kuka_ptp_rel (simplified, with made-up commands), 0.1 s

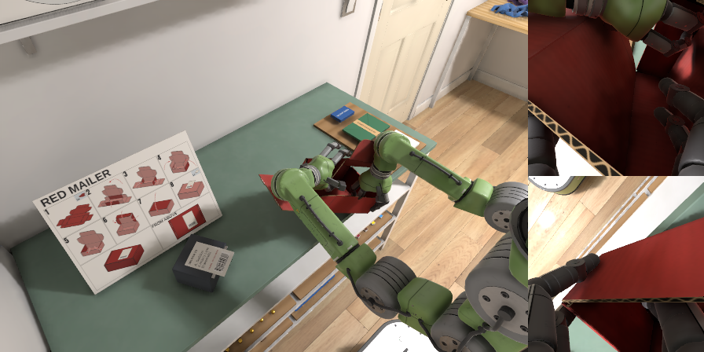R joints -13 -28 79 51 43 -120 8, 468 -103 834, 7 5 -100, 69 72 8, 11, tips 19 -24 145, 18 3 147, -18 18 143, -18 -25 146. L joints -1 -2 51 57 99 -108 -34, 559 -40 981, 12 -91 -41, -12 40 -91, 80, tips 19 53 147, 18 -43 149, -18 -52 147, -18 53 147. Torso joints 698. Base. Camera 149 587 1703, 52 -44 -73, -64 -77 0

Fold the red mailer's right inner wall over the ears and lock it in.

R: PTP_REL {A1 -0.34, A2 0.20, A3 -0.09, A4 -0.26, A5 -0.23, A6 -0.27, A7 0.03}
R: GRIP(0.4)
L: PTP_REL {A1 1.20, A2 -0.85, A3 0.63, A4 0.08, A5 0.31, A6 -0.56, A7 2.08}
L: GRIP(109.1)
L: SET_thumb({thumb_x 0.0, thumb_y 2.1, thumb_z 0.1})
L: SET_index({index_x 0.0, index_y -6.9, index_z -1.5})
L: SET_middle({middle_x 0.0, middle_y -1.8, middle_z 0.1})
L: SET_ring({ring_x 0.0, ring_y 4.5, ring_z -1.8})
